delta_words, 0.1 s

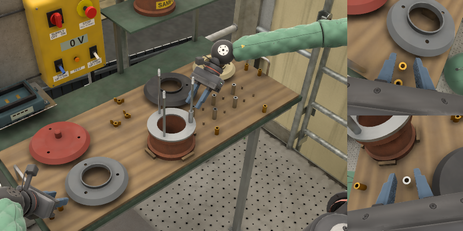R 83 969 1172, -50 66 -56, -75 0 67, 34. L -315 979 753, 36 68 63, 87 0 -50, 34. Base. Camera 1043, 1 66 75, 100 -1 0

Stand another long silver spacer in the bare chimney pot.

R down 11 tipaway 0 L right 0 B500500500
